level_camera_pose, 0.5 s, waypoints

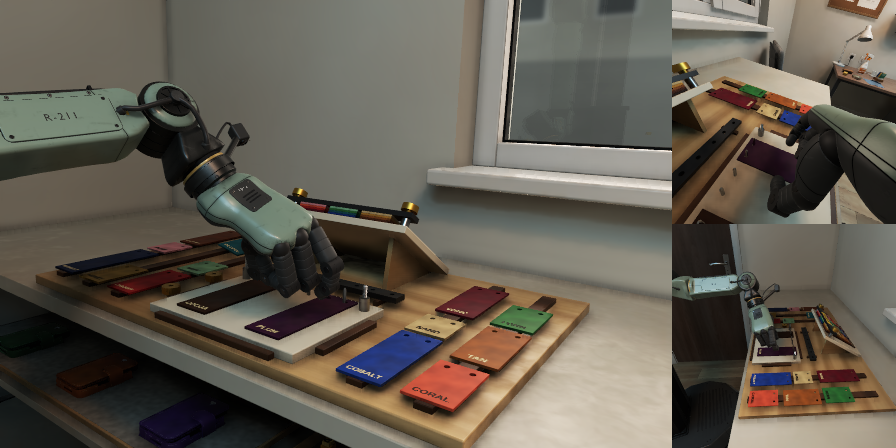R -42 218 667, 23 93 29, 80 -1 -60, 35, tips 19 19 135, 21 94 137, 8 52 89, -13 48 79. Camera 277, 0 20 98, 100 -3 0
R489554417523593529580499440035t500500500i500500500m500500500r500500500

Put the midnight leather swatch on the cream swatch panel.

R450552445523593529580499440036t501499500r500500501
